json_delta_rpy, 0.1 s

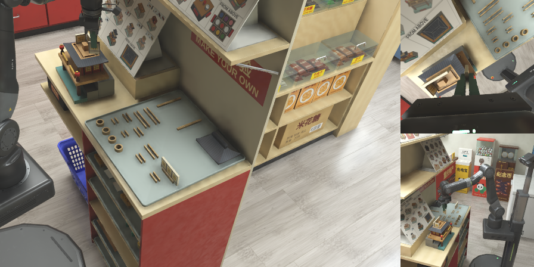R 541 160 256, 0 -1 -100, -65 -76 0, 7. Base. Camera -240 -1009 1179, 57 44 -69, 70 -70 12

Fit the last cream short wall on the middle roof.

{"arm": {"position": {"x": 3.0, "y": 13.3, "z": 3.1}, "rotation": {"roll": 0.1, "pitch": 0.0, "yaw": 4.0}, "grip": 0.00}}
